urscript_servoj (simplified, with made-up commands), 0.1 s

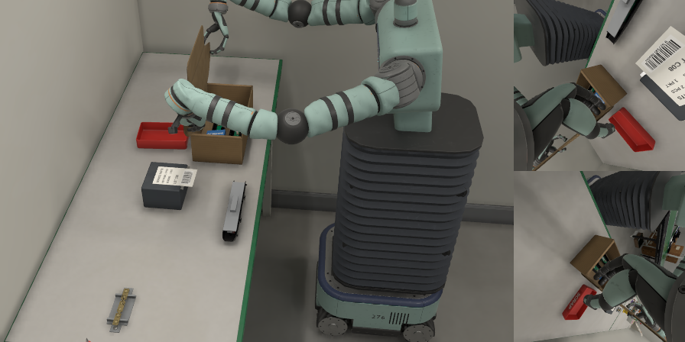R joints 72 31 -9 54 120 -132 -104, 650 -188 200, 60 42 -68, -80 41 -45, 31, tips 13 17 105, 18 61 106, 4 60 105. L joints 74 47 -37 51 137 -113 -121, 647 242 184, 60 -42 -68, 79 41 45, 28, tips 13 -18 105, 18 -58 106, 3 -58 105. Torso joints 233. Base. Camera 280 1711 1270, 8 -76 -64, -99 -11 0
right: servoj([1.2494, 0.5428, -0.1649, 0.9353, 2.0948, -2.3086, -1.8188])
right: rq_move(158)
right: set_thumb([0.013, 0.017, 0.105])
right: set_index([0.018, 0.061, 0.106])
right: set_middle([0.004, 0.060, 0.105])
left: servoj([1.2898, 0.8198, -0.6490, 0.8958, 2.3831, -1.9688, -2.1115])
left: rq_move(168)
left: set_thumb([0.013, -0.018, 0.105])
left: set_index([0.018, -0.058, 0.106])
left: set_middle([0.003, -0.058, 0.105])
set_torso([0.233])
set_base([0.000, 0.000, 0.0000])

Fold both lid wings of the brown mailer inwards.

right: servoj([1.2383, 0.5473, -0.1670, 0.9573, 2.1029, -2.3101, -1.8064])
right: rq_move(185)
right: set_thumb([0.013, 0.021, 0.105])
right: set_index([0.018, 0.055, 0.106])
right: set_middle([0.004, 0.055, 0.105])
left: servoj([1.2776, 0.8304, -0.6457, 0.9217, 2.3826, -1.9625, -2.1053])
left: rq_move(197)
left: set_thumb([0.013, -0.023, 0.105])
left: set_index([0.018, -0.052, 0.106])
left: set_middle([0.003, -0.053, 0.105])
set_base([0.000, 0.000, -0.0001])
